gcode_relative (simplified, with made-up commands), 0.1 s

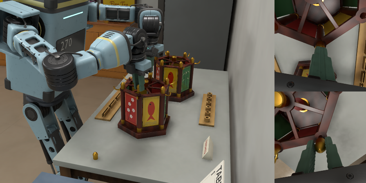R 459 -137 235, 6 11 -99, 88 -47 0, 19. L 450 63 240, 1 1 -100, -95 30 0, 0. Base. Camera 765 -1131 690, -27 87 -42, 95 30 0

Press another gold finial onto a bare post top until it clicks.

T1 G91 G1 X0.4 Y0.8 Z0.1 A-2.0 B1.0 C-0.1 S0.0
T2 G91 G1 X0.0 Y0.0 Z0.0 A0.0 B0.0 C0.0 S0.2
